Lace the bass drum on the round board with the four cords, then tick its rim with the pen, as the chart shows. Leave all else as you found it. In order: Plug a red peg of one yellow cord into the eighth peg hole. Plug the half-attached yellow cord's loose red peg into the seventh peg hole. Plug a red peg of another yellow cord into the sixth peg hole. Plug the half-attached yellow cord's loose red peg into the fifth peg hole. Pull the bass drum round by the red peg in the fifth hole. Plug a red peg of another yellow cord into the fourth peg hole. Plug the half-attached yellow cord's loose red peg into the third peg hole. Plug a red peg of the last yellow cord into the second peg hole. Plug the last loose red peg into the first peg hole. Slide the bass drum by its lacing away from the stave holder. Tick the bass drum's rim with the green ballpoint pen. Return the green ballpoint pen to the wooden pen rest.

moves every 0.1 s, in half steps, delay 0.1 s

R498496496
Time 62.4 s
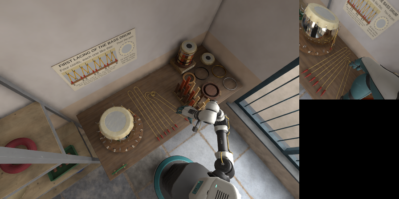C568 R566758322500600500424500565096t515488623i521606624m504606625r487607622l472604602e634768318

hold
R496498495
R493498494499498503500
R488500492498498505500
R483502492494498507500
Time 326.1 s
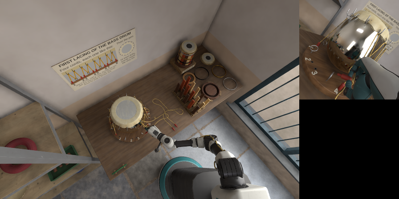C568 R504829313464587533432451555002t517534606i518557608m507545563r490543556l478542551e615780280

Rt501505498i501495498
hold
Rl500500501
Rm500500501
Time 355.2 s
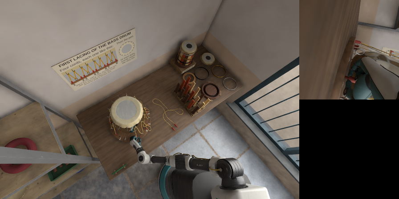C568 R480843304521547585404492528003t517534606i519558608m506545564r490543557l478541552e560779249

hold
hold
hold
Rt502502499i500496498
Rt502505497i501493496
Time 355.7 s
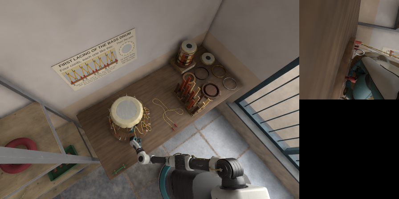C568 R480844303521547585404492528003t517534606i519558608m506545564r490543557l478541552e560779249

Rt502506497i501492496m500500499l501500500
R502498499t502508497i502491496r500500499l500500499
hold
R501500497i501492496
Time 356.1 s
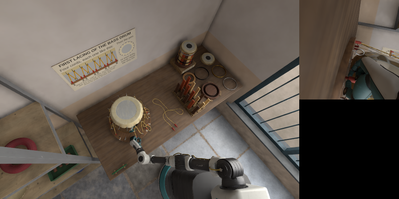C568 R480844304521547585404492528002t518534606i519557608m506545563r490543556l478541551e560779249

Rt501508496
R503502497
R502502499
hold
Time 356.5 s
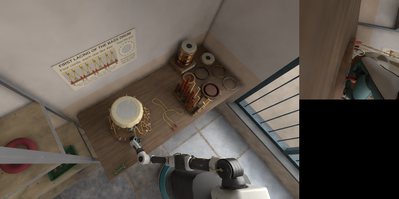C568 R480844303521547585404492528002t517534606i518557608m506545563r490543556l478541551e559778249

hold
hold
Rt501505498i501494497
Rt500502499i500498499
Rt500499500i500501500
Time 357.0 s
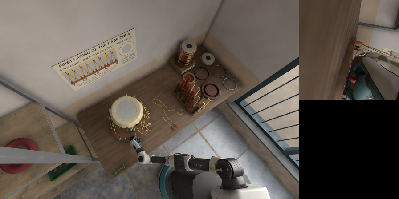C568 R480844303521548585404492528002t517534606i518557608m506545563r490543556l478541551e559778249

Rt500496502i500503500
Rt500494501i499506499m500500501
Rt500494501i499506499m500499505r500499504l501499504
Rt501496499m500498507l501499503
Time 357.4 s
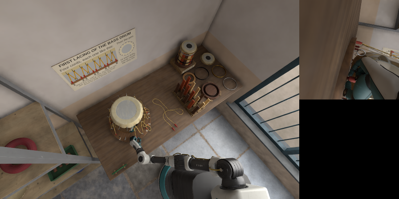C568 R480845303521548585404492528009t517529607i518562608m506545564r490542556l478541551e559778249

Ri500501500m500499507r500497504l501498506
Rm500500503r500499505
R502490499m500500503r500499505l500499504
R502486499m500500504r500501503
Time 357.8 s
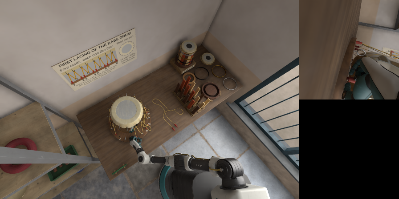C568 R480845303521547585404492528012t517527606i518565608m506543571r490540563l479539557e559778249

R502480499t500502500r500500502l500500502
R501476497t500503500m500501504
R501478497r500500501l501500501
R501484497r500500501
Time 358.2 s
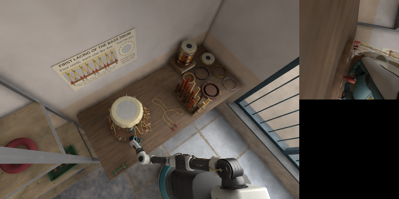C568 R479841303521548585404492528010t518529606i518565608m506543575r490540565l478539560e562780249

Rm500500499
hold
hold
hold
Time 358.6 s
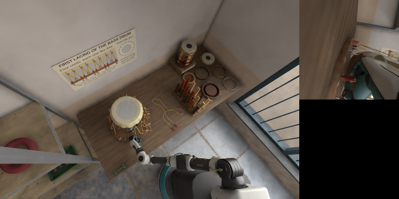C568 R479840303521547585404492528009t518530606i518564608m506543575r490540566l479539560e563780249

R502494499t500504500i500495500
hold
Rt500504500i501495500
Rt500500501i501495500
Rt500497500i501495500
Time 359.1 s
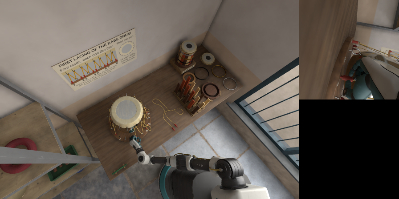C568 R479840303521547585404492528003t518533607i518559608m506543575r490540566l479539560e563780249

Rt500498499i500499499
Rt501509495i501493495m500500498r500500498l500500498
Rt502517492i503487491m500500497r500500497
Rt501510495i502492495m500500497l501500497
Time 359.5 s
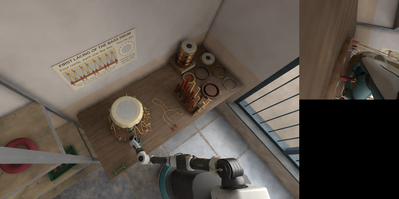C568 R480840303521547585404493528003t518533606i519557607m506543573r490540564l479539558e563780249

Rt501510495i502491494m500500497r500500497
Rt501512494i502488493m500500497r500500497l501501497
Rt501514492i502486491m500500497
Rt501515491i501485489m500500497r500500497l500500498
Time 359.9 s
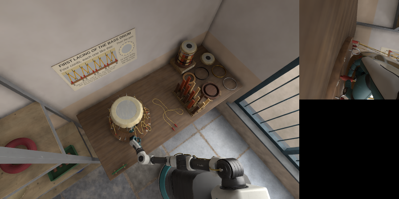C568 R479840303521548585404492528002t518534606i525557608m506543569r490540561l479540555e563780249

Rt502517489i497484488m500500497l500500498
Rt504518489i501483487m500500497r500501497l500500498
R500498500t504520487i503481485m500500497l500501498
R500502500m500500497r500501498l500501498
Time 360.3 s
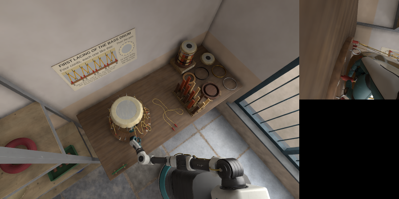C568 R480840303521547585404493528002t516534606i519558608m506543565r490541558l479540553e563780249

R500506500i504480485m500501498
R500510500r499501499l500501499
R500514500
R502518499
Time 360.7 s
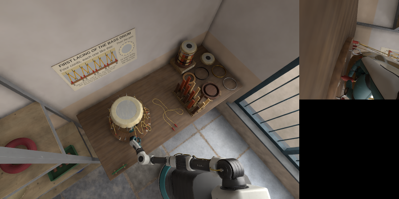C568 R479841303521547586404492528002t515534606i519558608m506544563r490542557l478541551e561779249

R503520501t506520487m500501499r500501499
R503520501
R502522499
R502524499
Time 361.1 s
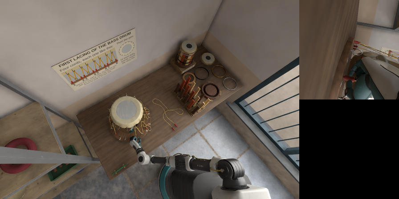C568 R480843303521547586404492528002t515535605i519557608m506545563r490542556l478541551e559778249

R500520500
R500522500
hold
hold
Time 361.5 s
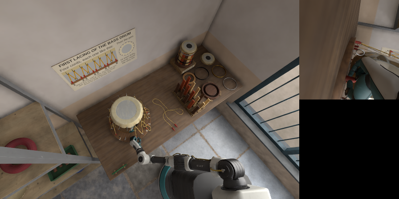C568 R480844303521547586404491528001t514535605i519557607m506545562r490542556l478541551e557777249

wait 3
Rt505513494i503487492
R502510499t501503498i501496498
R502506499t500498500i500501500
R502502499t501496500i500503500
R500492500502500499500t501493501i499507500m500500501r500500501l500500501
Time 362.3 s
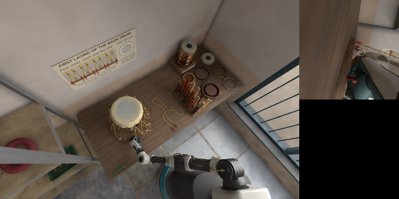C568 R480845303521548585404492528003t513534605i518558607m506545562r490542556l478541551e558778249

R501486497503500501500t503492501i499509500m500499505r500500503
R502484490t504493501i499506500m500498507r500499503l501498505
R501480482t503499500i500502500m500498507r500498507l500499503
R497470473m500500506l501497504
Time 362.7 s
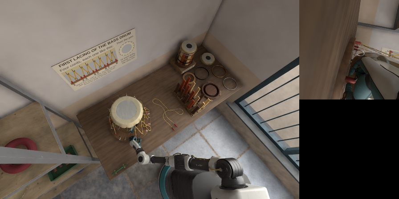C568 R479843303521547586404492528015t516525606i517566607m506544568r490542559l479540554e560779248

R493454464t500503500m500500505r500500504l501498503
R492440456r500500502l501499503
R490430452r500500502
R492440457
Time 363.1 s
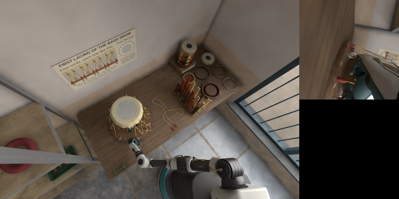C568 R477834295521547586404492528012t517528606i518566607m506543574r490540565l479538558e565782244

R495454469l500501501
R500476485502502499500
hold
hold
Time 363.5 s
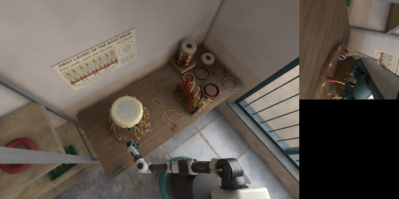C568 R477826290521547586404492528012t517528606i518566607m506543574r490540566l479539559e566783241

hold
R500488500494500496500t500499500i499501500
R497480499488500492500
R495472498481496486500
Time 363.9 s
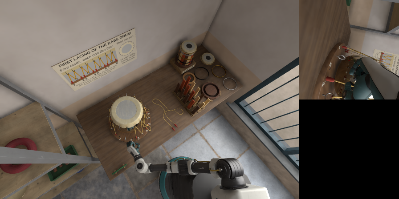C568 R476826290522549585404494528012t517528606i517566607m506543574r490540566l479539559e566782241

R497468497475494482500
R500466496471490482500
R508468494471488482500
R521470498471484482500
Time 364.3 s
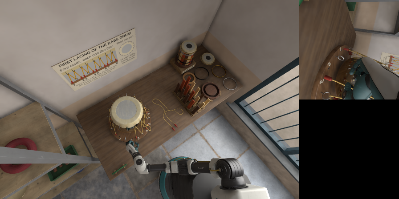C568 R476821289524560576403510523013t517527606i517567607m506543574r490540566l479539559e566783243

R530472500471484482500
R540476502473482483500
R546478506473482483500
R550480511473480483500
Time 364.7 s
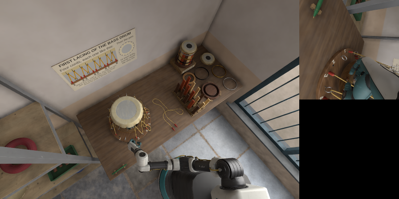C568 R482816289524571566403525507013t517527606i517567607m506543574r490540566l479539559e572785249

R549480513472480486500
R549480513472480486500
R546478515474478485500
R544476516473478483500
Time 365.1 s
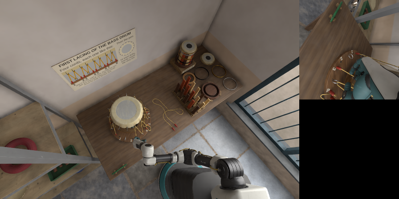C568 R492813292522581555407534487013t517527606i517567607m506543574r490540566l479539559e579784264

R539474516476478484500
R531476511481484486500
R522482506486488488500
R513488501
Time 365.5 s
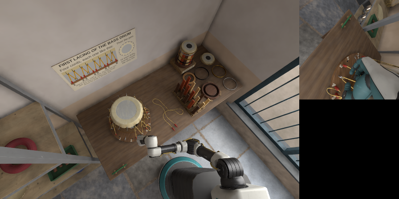C568 R499809294523586546414540469013t517527606i517567607m506543574r490540566l479539559e583779278

hold
hold
hold
R500498500498500501500
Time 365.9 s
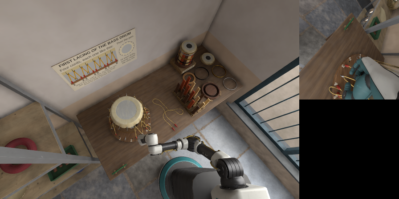C568 R500808294524586545415541466013t517527606i517567607m506543574r490540566l479539559e583779279

hold
B496499500
B483498500
B467496500
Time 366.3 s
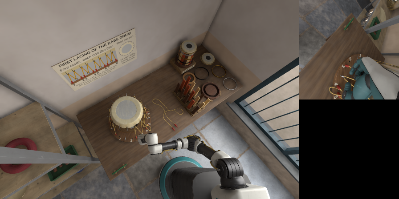C568 R501809295525586544416541466013t517527606i517567607m506543574r490540566l479539559e586778281

B455495500
B452495500
B458496499
B472497499
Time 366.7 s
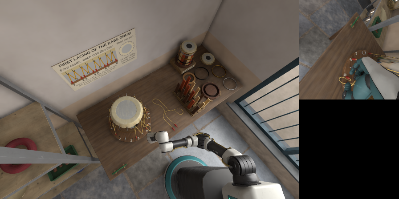C568 R523808299523587544415540466013t517527606i517567607m506543574r490540566l479539559e604778284

hold
hold
hold
hold
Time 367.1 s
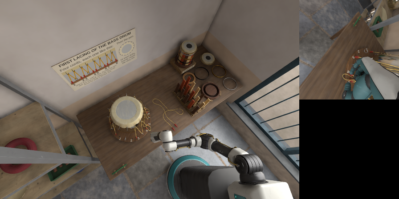C568 R522809298524587544415541466013t517527606i517567607m506543574r490540566l479539559e605779283

hold
hold
hold
hold
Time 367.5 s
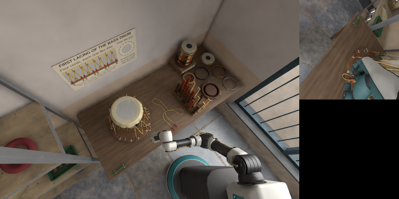C568 R524808299524587544415541466013t517527606i517567607m506543574r490540566l479539559e607778284

hold
R499500498
R502512499e502512506
R504528498e501530506
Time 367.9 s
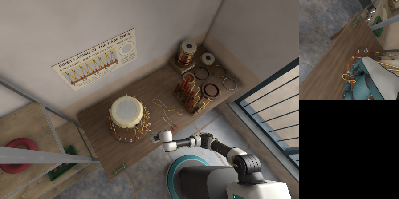C568 R523809299524587544415541466013t517527606i517567607m506543574r490540566l479539559e607779284

R503546497e501546506
R501552497e502550504
R499552498e502546504
R500542500e499542507
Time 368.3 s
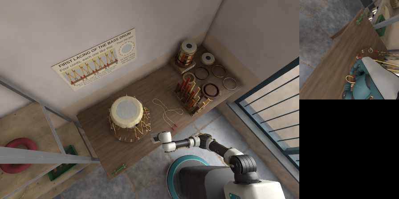C568 R524821299524587544415541466013t517527606i517567607m506543574r490540566l479539559e607789284

R502540499e500542509
R501536497500500500500e500540511
R501530497e499538513
R499512498e496526517
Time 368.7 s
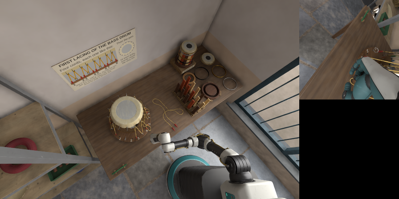C568 R524829299524587544415541466013t517527606i517567607m506543574r490540566l479539559e607797286

hold
hold
hold
hold
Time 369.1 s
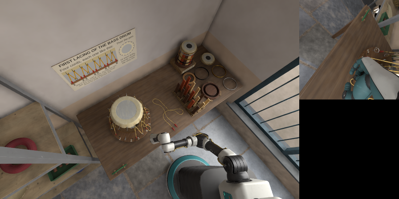C568 R523829299524587544415541466013t517527606i517567607m506543574r490540566l479539559e606799287

hold
R504504505496496495500
R509510511490490491500
R516514521481484486500
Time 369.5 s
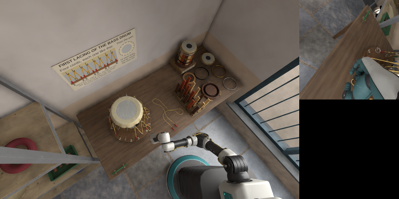C568 R524830300526587542418542462013t517527606i517567607m506543574r490540566l479539559e607797290

R523518529475482482500
R530518533472480481500
R534518533471480482500
R538514532471480482500
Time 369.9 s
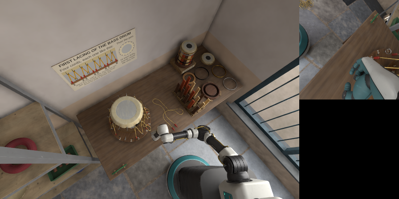C568 R530835306532590530430543443013t517527606i517567607m506543574r490540566l479539559e608787302

R540512533469480485500
R545510533468480488500
R553508536467482488500
R557504536465484489500
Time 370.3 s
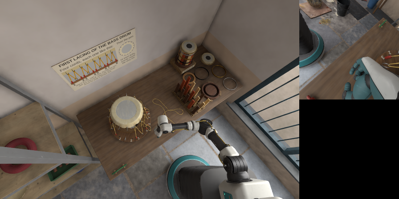C568 R539838313538591515443536426013t517527606i517567607m506543574r490540566l479539559e610778311

R562498537464484492500
R563490536463484494500
R568484536463484494500
R572482534463486496500
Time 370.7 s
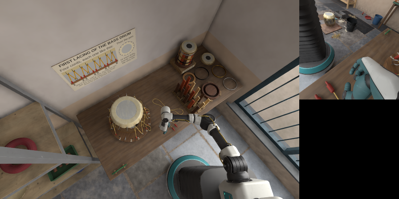C568 R552837320542591496454517413013t517527606i517567607m506543574r490540566l479539559e611769316

R571484533467486499500
R552506523477490501500
R532530512485494500500
R515542500
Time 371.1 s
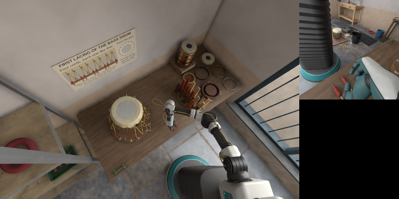C568 R562838325542589482460501408013t517527606i517567607m506543574r490540566l479539559e611769317

R505536496
R502520495
hold
hold
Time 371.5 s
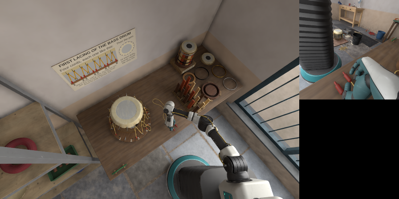C568 R563844325543588482461500408013t517527606i517567607m506543574r490540566l479539559e608773314

hold
R500500496500502500500
R499504494
R498506490500502500500
R498504490500502500500
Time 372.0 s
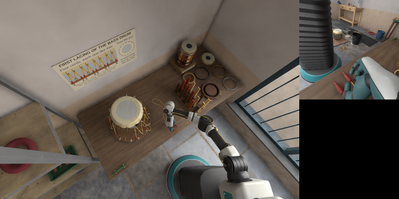C568 R563845324543588481460500408013t517527606i517567607m506543574r490540566l479539559e608774313

R498504490500504500500
R500506491
R500506491
R500506491500502500500
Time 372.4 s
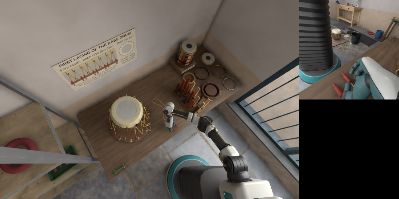C568 R562847323543588480458500409013t517527606i517567607m506543574r490540566l479539559e608775312

R499506492
R499508494
R500508496
R500508496
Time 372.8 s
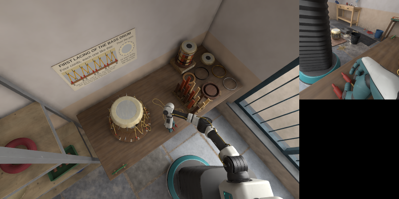C568 R562849322543588480457500410013t517527606i517567607m506543574r490540566l479539559e607777311

R503508497
R503508497
R501506497
R501504497
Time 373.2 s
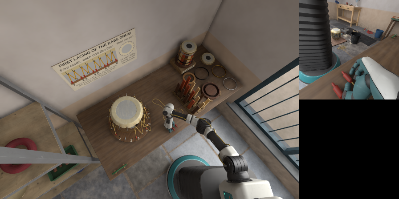C568 R562851322543588480457500410013t517527606i517567607m506543574r490540566l479539559e605778309

R501504497
R503502497
R503502497
hold
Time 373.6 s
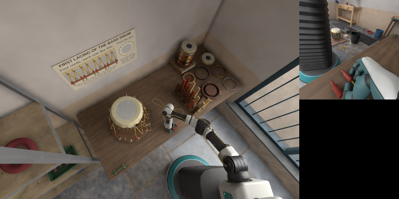C568 R562852322543588480457500410013t517527606i517567607m506543574r490540566l479539559e604779309

hold
Rt500499501
R503500497500502500500t500504501i500496501
hold
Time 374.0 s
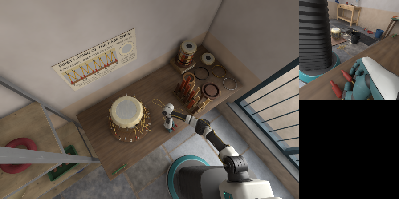C568 R561852322543588480457500410013t517527606i517567607m506543574r490540566l479539559e604779309

Ri501495501
Rt500503500i501495500
Ri501495500
Ri500495500
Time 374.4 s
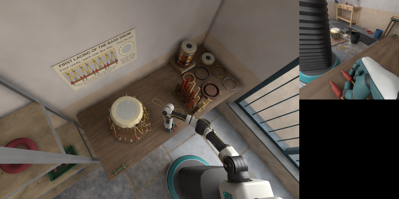C568 R561852322542588480457500410006t518531606i518561608m506543574r490540566l479539559e604779309

Rt499497500i500495500
Rt499500499i500499499
Rt500505498i501496498m500500498r500500498l500500498
Rt500509496i501494496m500500497r500500497
